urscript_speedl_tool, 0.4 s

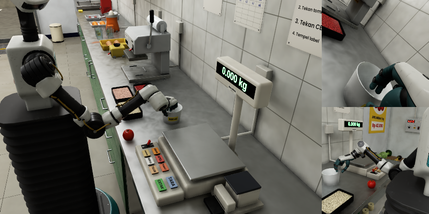R 35 733 1240, 12 94 32, 34 -34 88, 23, tips 15 29 123, 23 68 125, 6 67 125, -10 40 66, -21 39 59. Camera 819, 0 49 87, 100 0 0

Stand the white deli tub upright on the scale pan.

speedl(in_tool([0.000, -0.004, 0.022, 0.00, 0.00, 0.00]), a=5)
rq_move(181)
set_thumb([0.000, 0.000, 0.000])
set_index([0.000, 0.000, 0.000])
set_middle([0.000, 0.000, 0.000])
set_ring([0.000, 0.000, 0.000])
set_little([0.000, 0.000, 0.000])
